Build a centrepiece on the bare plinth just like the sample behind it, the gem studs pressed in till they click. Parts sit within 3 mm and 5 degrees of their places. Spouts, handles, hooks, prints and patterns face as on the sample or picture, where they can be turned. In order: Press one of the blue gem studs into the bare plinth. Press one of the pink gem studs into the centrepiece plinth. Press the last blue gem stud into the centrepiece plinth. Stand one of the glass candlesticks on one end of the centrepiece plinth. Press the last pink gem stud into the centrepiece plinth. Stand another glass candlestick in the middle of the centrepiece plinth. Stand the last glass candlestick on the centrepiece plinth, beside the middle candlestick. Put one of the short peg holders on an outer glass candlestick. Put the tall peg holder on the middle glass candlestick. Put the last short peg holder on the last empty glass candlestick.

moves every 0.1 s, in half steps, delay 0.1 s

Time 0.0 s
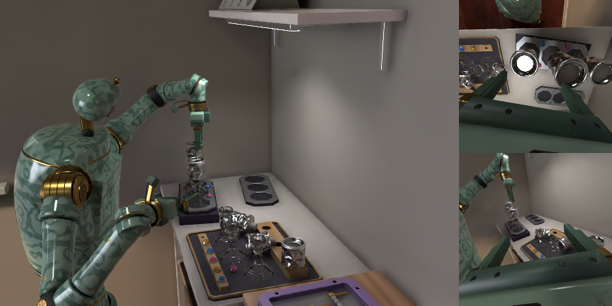C517 R461628562539509591592488462110e390674501 L469626684501600500500500600110e424589739

hold
R498496500 L498496500
R498486500e493480493 L498486500e494482499
R496472499e488462488 L496472499e488466496
R496460499500500498500e486448488 L496460499500500498500e486452496
R496452499e490442488 L496452499e487446494
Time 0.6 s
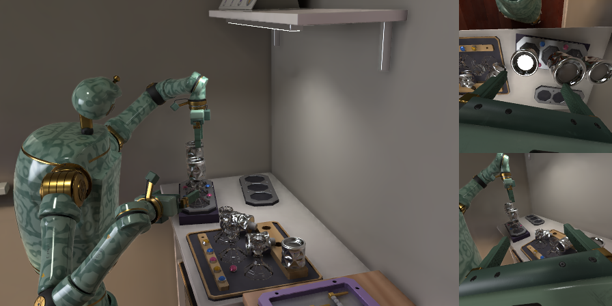C517 R461624562539509592592488462110e389668499 L468622684501600500500500600110e422583738

R498444502e494436487 L498444502e485440492
R500446502e496440489 L500446502e487444492
R500452500e495444493 L500452500e491450493
R500456500e493448495 L500458500e493452495
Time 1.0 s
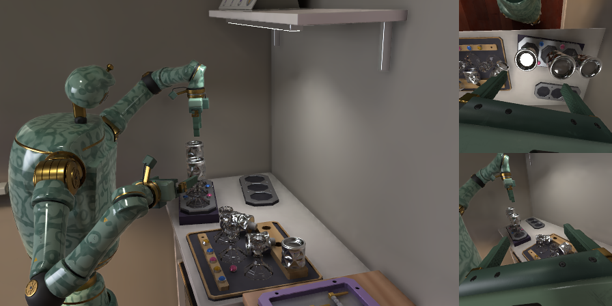C517 R461613562539509592592488462110e387655497 L468611684501600500500500600110e419571736

R500456500e493448495 L500456500e491452494
R498456500e493448495 L498456500e491452494
R498458500e492450497 L498458500e493454495
R500456500e495448495 L500456500e493452495
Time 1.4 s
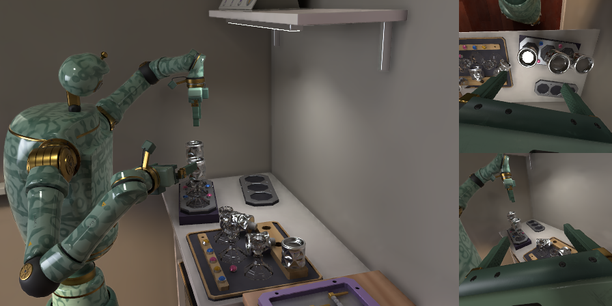C517 R461604562539509592592488462110e386644496 L468602684501600500500500600110e418561735

R500458500e495448495 L500458500e493454495
R500458500e495450495 L500458500e495456495
R500460500e494452497 L500460500e495456495
R500458500e494450497 L500458500e495454495
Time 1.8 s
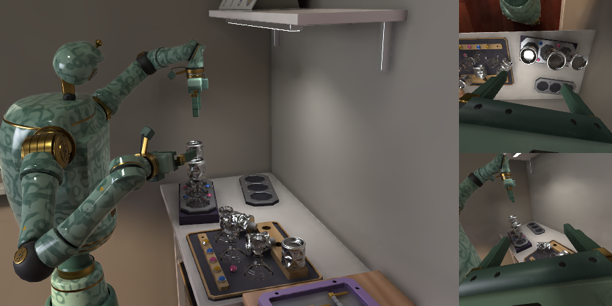C517 R461596562539509592592488462110e385636495 L468594684501600500500500600110e417554734

R500456500e495448495 L500458500e495454495
R500458500e495448495 L500458500e495454495
R500460500e495448495 L500460500e495456495
R500464500e490450496 L500464500e496458497
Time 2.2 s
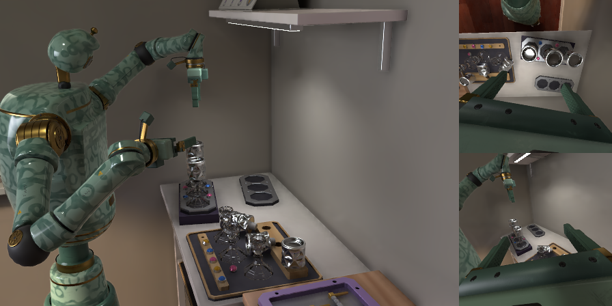C517 R461587562539509592592488462110e384623494 L468585684501600500500500600110e416542733

R500474500e490458498 L500474500e498466500
R500488500500500502500e492474497 Le500480500
Re497490495
L502500500
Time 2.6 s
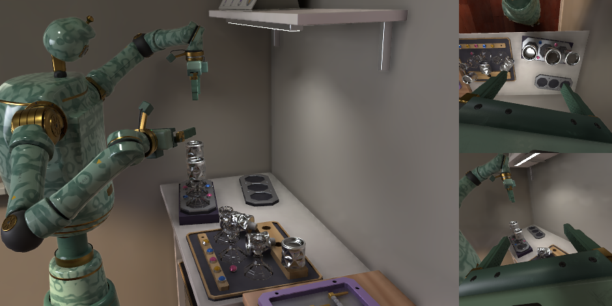C517 R461582562539509592592488462110e382617494 L468580684501600500500500600110e415537733

R500498500
hold
hold
B501500495
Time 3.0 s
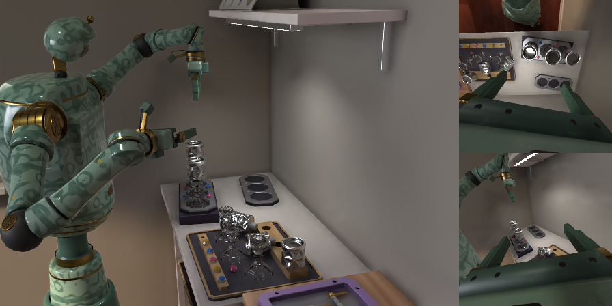C517 R461583562539509591592489462110e382617493 L469581684501600500500500600110e415538733

B503501482
L500498500500500502500 B506502466
B509502451
B511502439
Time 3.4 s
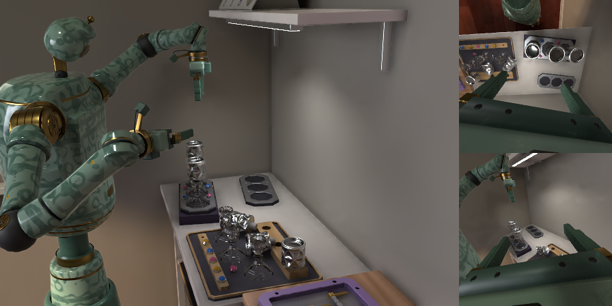C517 R459582556545509589589488456110e374617493 L474580678501600500507500600110e427538728

B513502431
B513502427
B513502428
B512503431
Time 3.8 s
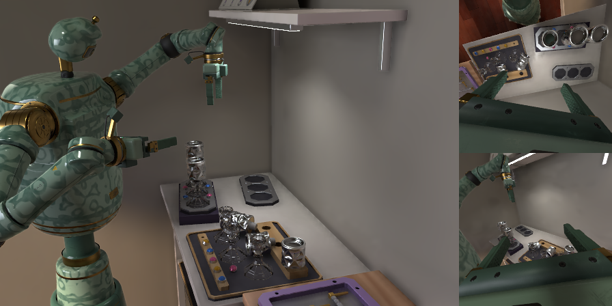C517 R450583538562509578579489439110e353617493 L489581655500600500526500596110e453538713

B511503440
B509502452
B507501466
B503500482
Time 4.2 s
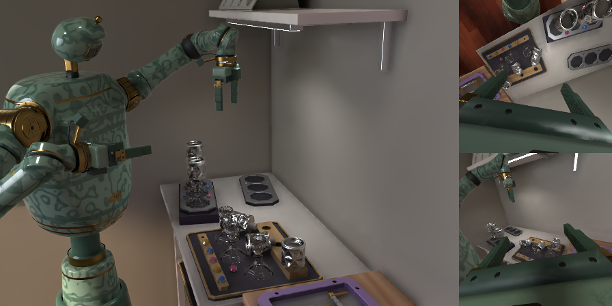C517 R440582526574509567568489427110e339617497 L497581635500600500542500591110e470538699

hold
hold
hold
hold
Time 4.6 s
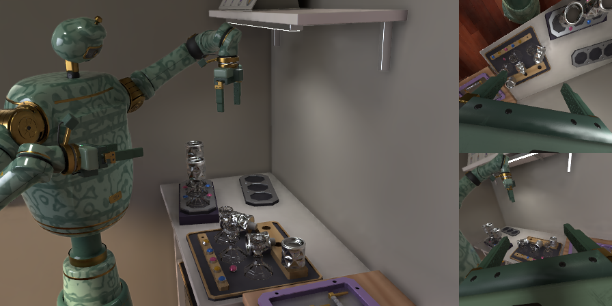C517 R438582525575509566566488426110e338617497 L498580632501600500543500590110e471538698

hold
hold
hold
hold
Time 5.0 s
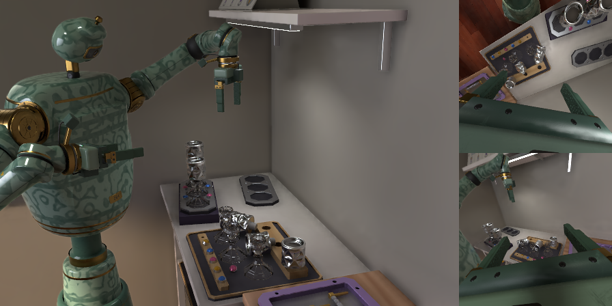C517 R439582525575509566566489426110e338617497 L498580632501600500543500590110e471538698

hold
hold
L500502500500502500500
L502508499501508498500
L506518498505516496500
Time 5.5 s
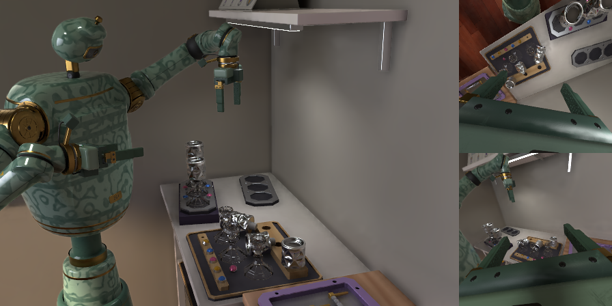C517 R439582525575509566566489426110e338617497 L498581632501600500544500590110e471538698

L509530495507528496500
L512542492510540493500e514514485
L516554489512552492500e516516483
L517562489516562491500e519522480
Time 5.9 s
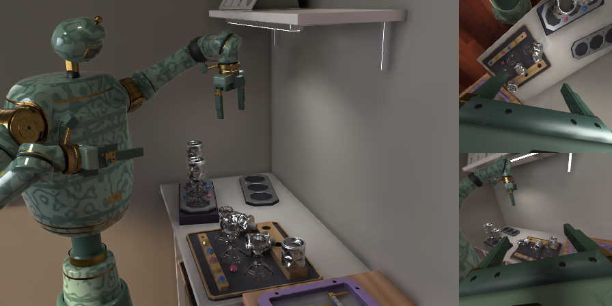C517 R439582525575509566566489426110e338617497 L500588631506600505563492577110e474541695

L516572485518572490500e523532479
L515578481518580490500e524538476
L512584476521590492500e526542474
L507586473523598493500e525546472
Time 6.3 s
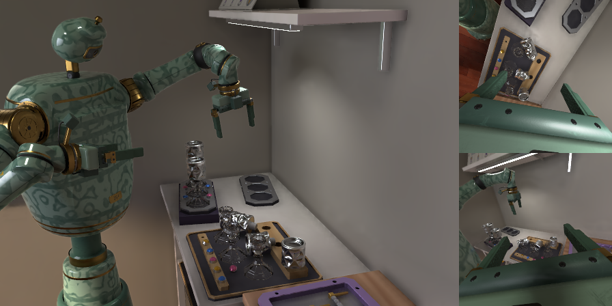C517 R439582525575509566566489426110e338617497 L504603627517598513593480532110e479549690

L501588468524604495500e524552470
L495590462524608495500e523560472
L487588458524610495500e520560475
L478584454524610495500e517560474
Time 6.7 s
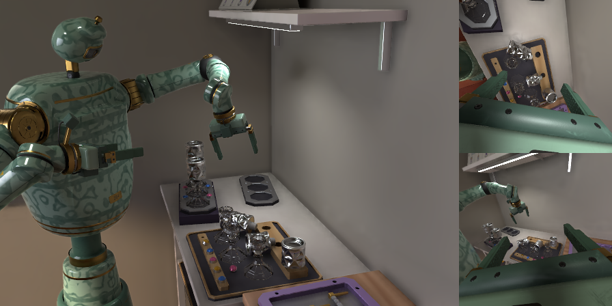C517 R439582525575509566566489426110e338617497 L504620621529595513591477466110e483557685

L469578451521608494500
L462572449519606492500
L456564449519600492500
L452556452516594491500
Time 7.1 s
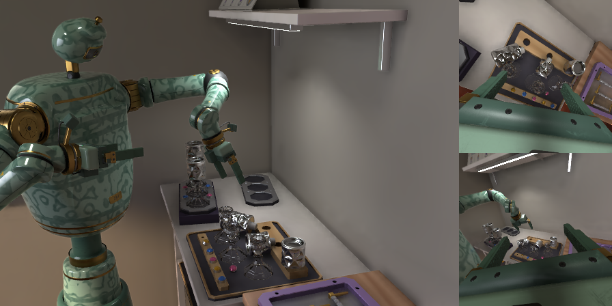C517 R439582525575509566566489426110e338617497 L498638610540592500531486406110e486573679

L451548454512586490500
L453540460508574491500e498552492
L454530466508564491500e497550497
L460522472505552490500
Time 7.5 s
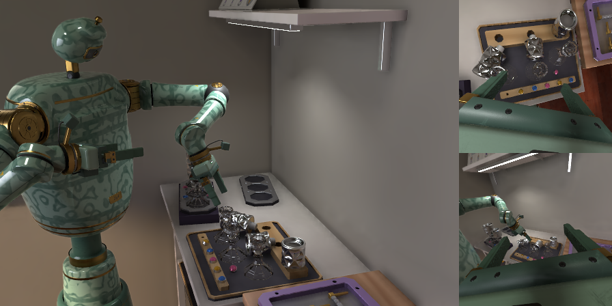C517 R439582525575509566566489426110e338617497 L488648600542590484473496404110e486583676

L468516478502540493500
L479510485501528496500
L489506493501514498500
L495502497
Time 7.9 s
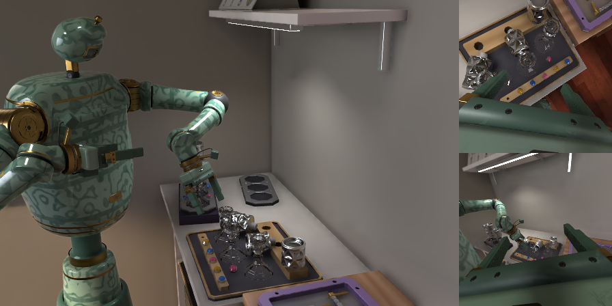C517 R439582525575509566566489426110e338617497 L482651596541588475448500415110e486586675

hold
hold
hold
E512503
E538509
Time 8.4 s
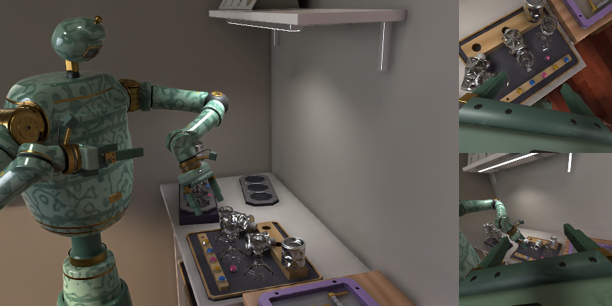C517 R439582525575509566566489426110e338617497 L482651596541588476448500415110e486586675

E572517
E601523
E614526
E606524
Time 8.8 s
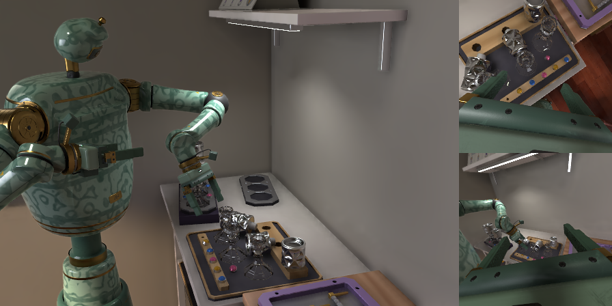C517 R439582525575509566566489426110e338617497 L482651596541588476448500415110e486586675

E578518
hold
hold
hold
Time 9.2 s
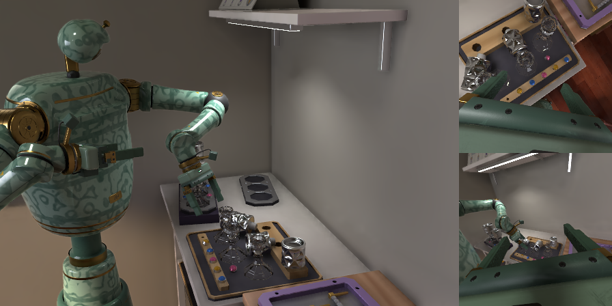C517 R439582525575509566566489426110e338617497 L482651596541588476448500415110e486586675

hold
hold
hold
hold
L498506499498508499490
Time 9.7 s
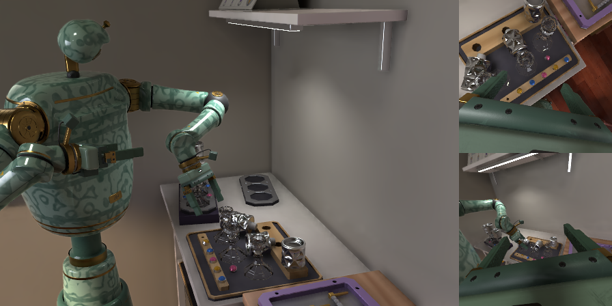C517 R439582525575509566566489426110e338617497 L482651596541588476448500415110e486586675

L498512499497514497469
L498522499495522496500
L498532499493528495477
L497544497494532494500
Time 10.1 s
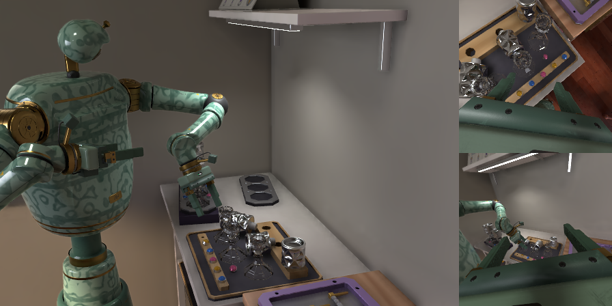C517 R439582525575509566566489426110e338617497 L481656595538586467436499423056e485590679

L497552497494534494484
L495564496493530495500
L496572499495526496497
L498568499497516497500
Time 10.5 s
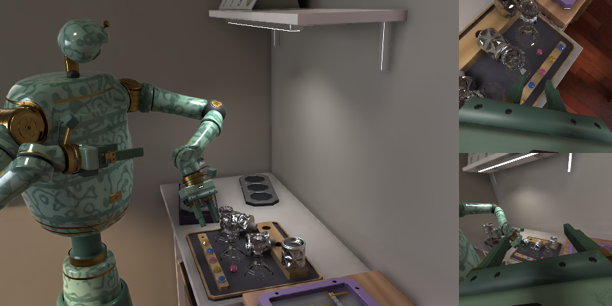C517 R439582525575509566566489426110e338617497 L481667595534584457422499437037e483596683

L497560501497508497500
L498546499498504499500
L498532499
hold
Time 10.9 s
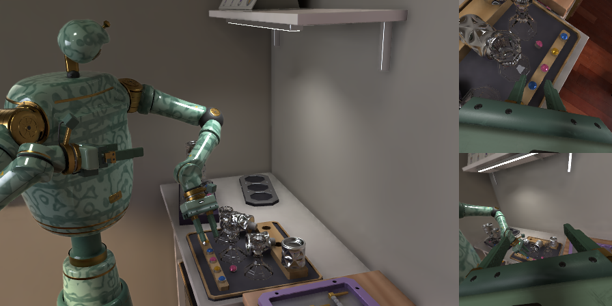C517 R439582525575509566566489426110e338617497 L481679594532583454418500442037e480603683

L499504502
hold
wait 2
L500512500
L499526502
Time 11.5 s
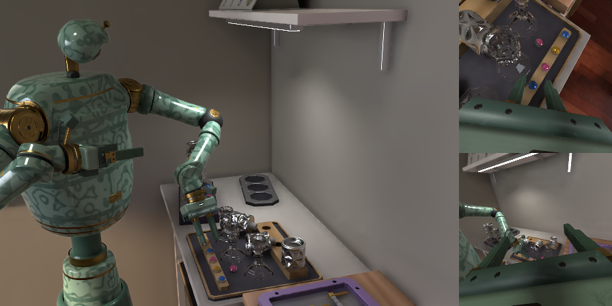C517 R439582525575509566566489426110e338617497 L481680594532583454418500442037e480604683

L499534502
L500532500
L500530500
L499524502
